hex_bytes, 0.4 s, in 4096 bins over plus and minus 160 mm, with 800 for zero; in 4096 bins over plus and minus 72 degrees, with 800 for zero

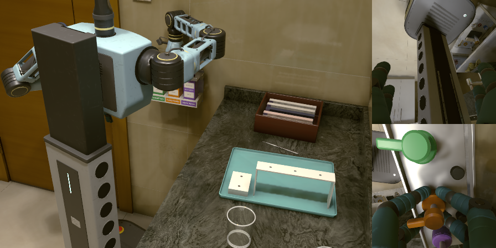R -36 702 1654, 0 100 0, 49 0 87, 5, tips 19 -11 130, 19 10 130, -19 11 130, -19 -9 130. L -370 860 1489, 7 82 -56, 99 -13 -7, 112, tips 19 66 131, 19 -66 131, -19 -66 131, -19 66 131. Base. Camera 1644, 1 51 86, 100 -1 0

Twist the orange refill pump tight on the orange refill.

80B8017EA800800800C3C7F871C81380090781F8009048228006FD81D800800800800800800000800800800800800800800800800800800800800800800
